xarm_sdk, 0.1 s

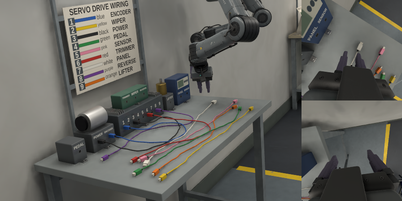R 221 -238 907, 9 -2 -100, -29 -96 -1, 94. L 127 104 907, 1 -42 -91, -100 -2 0, 28. Base. Camera -197 2014 1411, 29 -92 -27, -96 -27 -11
right.set_servo_cartesian([221.0, -238.2, 907.1, -179.5, -5.4, -17.2])
right.set_gripper_position(850)
left.set_servo_cartesian([127.1, 104.2, 907.3, -179.8, -24.9, -89.2])
left.set_gripper_position(250)
base.move(0.0, 0.0, 0.0)

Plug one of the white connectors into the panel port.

right.set_servo_cartesian([221.2, -238.4, 907.2, -179.4, -5.4, -17.2])
left.set_servo_cartesian([108.0, 84.6, 892.0, -180.0, -25.0, -96.6])
